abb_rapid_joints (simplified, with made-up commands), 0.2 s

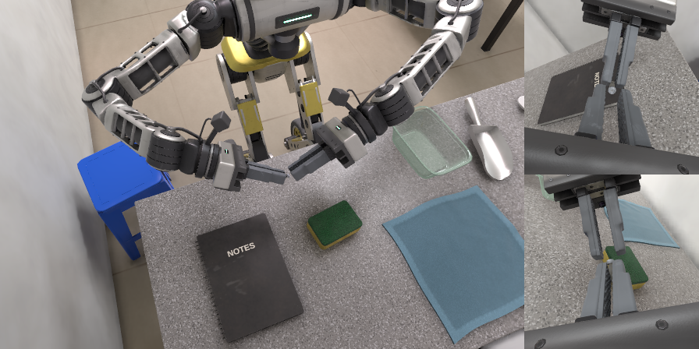R joints 69 67 -52 98 -49 54 -84, 509 -207 114, 39 86 -33, 81 -15 57, 5. L joints 106 12 -100 75 -30 29 -86, 513 -170 118, 12 -92 -39, -81 14 -57, 15. Torso joints 222. Camera 807 -338 691, -47 16 -87, 34 94 -2
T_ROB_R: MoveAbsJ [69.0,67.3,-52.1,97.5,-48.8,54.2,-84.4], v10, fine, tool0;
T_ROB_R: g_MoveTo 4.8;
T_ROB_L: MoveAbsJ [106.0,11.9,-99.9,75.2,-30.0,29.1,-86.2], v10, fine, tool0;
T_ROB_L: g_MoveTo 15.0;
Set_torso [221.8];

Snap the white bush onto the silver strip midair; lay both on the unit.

T_ROB_R: g_MoveTo 0.0;
T_ROB_L: g_MoveTo 12.0;
